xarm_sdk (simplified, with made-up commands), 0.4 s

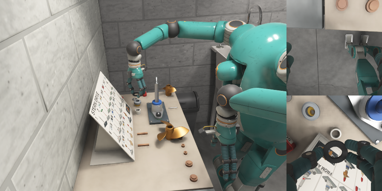R 547 -173 924, 2 1 -100, -72 70 -1, 32, tips 0 -25 145, 12 24 146, -12 25 147. L 276 308 907, 0 0 -100, 0 -100 0, 126, tips 0 75 145, 12 -74 147, -12 -74 147. Base. Camera 535 842 1453, -2 -88 -47, -100 5 -5
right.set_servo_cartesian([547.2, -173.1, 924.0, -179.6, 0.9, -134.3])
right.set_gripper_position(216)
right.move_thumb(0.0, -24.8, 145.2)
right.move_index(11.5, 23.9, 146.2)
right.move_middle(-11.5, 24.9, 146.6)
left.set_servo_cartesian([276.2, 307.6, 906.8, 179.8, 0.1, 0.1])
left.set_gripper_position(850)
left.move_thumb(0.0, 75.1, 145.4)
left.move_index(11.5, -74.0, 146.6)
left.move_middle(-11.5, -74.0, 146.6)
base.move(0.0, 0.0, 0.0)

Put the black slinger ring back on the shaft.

right.set_servo_cartesian([517.0, -168.2, 1012.6, -179.7, 0.7, -134.3])
right.set_gripper_position(116)
right.move_thumb(0.0, -14.3, 141.5)
right.move_index(11.5, 16.1, 144.3)
right.move_middle(-11.5, 14.1, 143.5)
left.set_servo_cartesian([276.2, 307.4, 906.7, 179.8, 0.1, 0.1])
base.move(-0.1, 0.2, 0.0)
